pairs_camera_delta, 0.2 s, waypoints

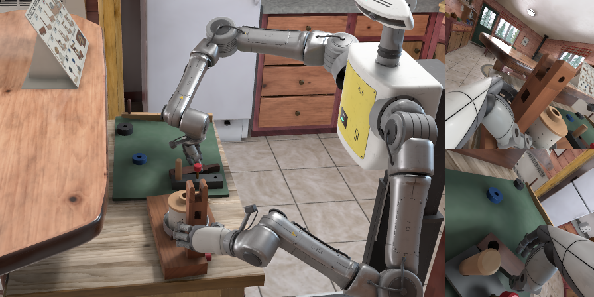R -89 54 2060, 23 83 51, -35 -42 84, 47, tips 13 19 134, 25 83 135, 7 83 135, -11 83 132. L -66 204 1641, -23 -10 97, 97 -6 22, 72, tips 11 -7 134, 25 -95 135, 6 -95 135, -12 -96 131. Base. Camera 1163, 5 -85 -52

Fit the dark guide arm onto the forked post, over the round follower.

R: position x=+0 y=+10 z=+5 rotation rx=-0.4 ry=+0.1 rz=-0.2 grip=+1 thumb thumb_x=+0 thumb_y=+0 thumb_z=+0 index index_x=+0 index_y=+0 index_z=+0 middle middle_x=+0 middle_y=+0 middle_z=+0 ring ring_x=+0 ring_y=+0 ring_z=+0 | L: position x=+0 y=+1 z=+0 grip=+1 thumb thumb_x=+0 thumb_y=+0 thumb_z=+0 index index_x=+0 index_y=+0 index_z=+0 middle middle_x=+0 middle_y=-1 middle_z=+0 ring ring_x=+0 ring_y=-1 ring_z=+0 | base forward=+0 left=+1 turn_left=+0.0
